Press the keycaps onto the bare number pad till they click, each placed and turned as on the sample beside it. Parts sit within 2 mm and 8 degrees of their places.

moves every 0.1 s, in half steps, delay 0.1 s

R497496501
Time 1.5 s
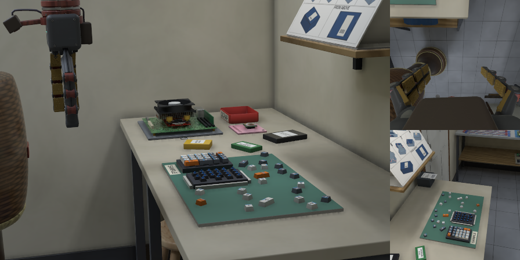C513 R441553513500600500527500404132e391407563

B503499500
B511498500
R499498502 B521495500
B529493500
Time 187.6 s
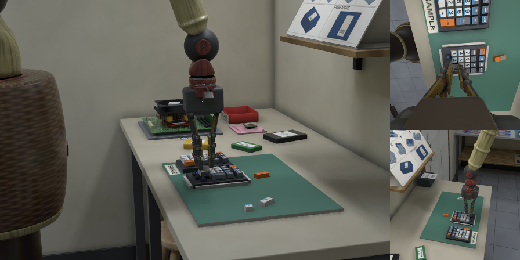C513 R499602616500600500598500521015e456438612

R498500499
R498498499500500500500
hold
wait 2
R498500499
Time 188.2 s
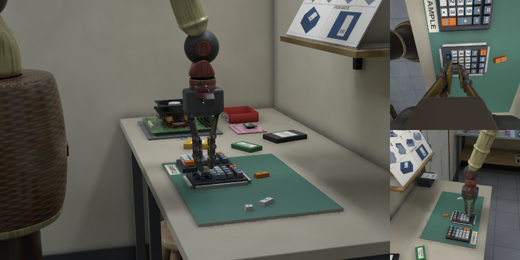C513 R499603616500600500598500522015e456438612

R498502499
R498506499
R498508499
R498508499
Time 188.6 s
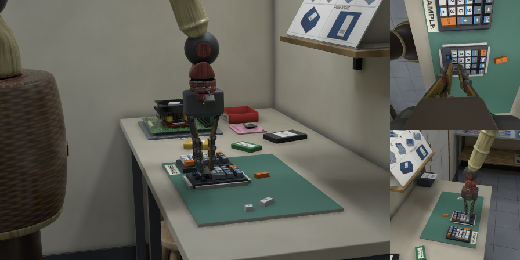C513 R499604616500600500598500522015e457439612

R498506499
hold
hold
hold
R498498499500500500505
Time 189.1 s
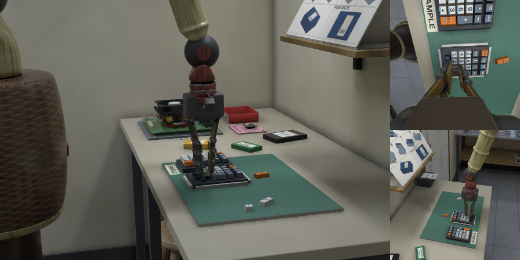C513 R499605616500600500598500522015e458440612

hold
hold
hold
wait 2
R498496499
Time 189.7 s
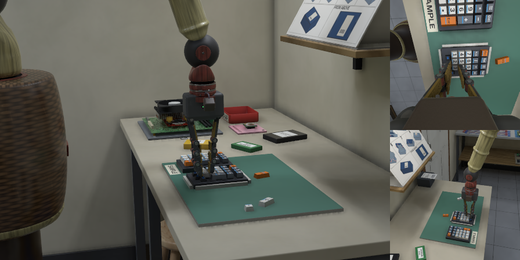C513 R499605616500600500598500522020e458440612

R498492499
R498490499
hold
hold
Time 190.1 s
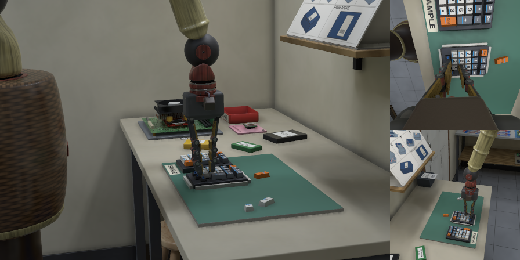C513 R499605616500600500598500522020e457439612

hold
R498498499500500500480
hold
hold
hold
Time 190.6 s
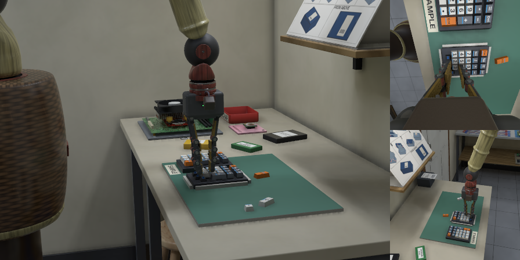C513 R499605616500600500598500522020e457439612

hold
hold
hold
hold
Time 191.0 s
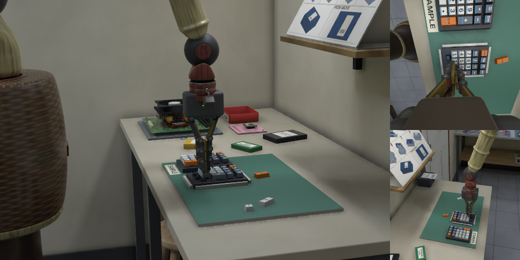C513 R499604616500600500598500522000e457439612

hold
R499502497
R499508497
R498516499
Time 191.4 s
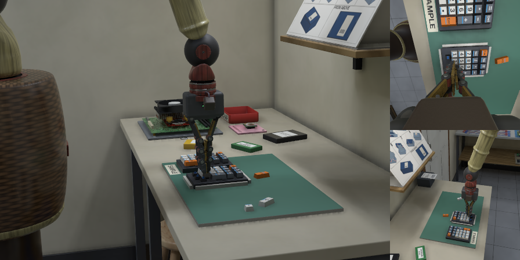C513 R499605616500600500598500522000e457440612

R498518499
R497522501
R497526501
hold
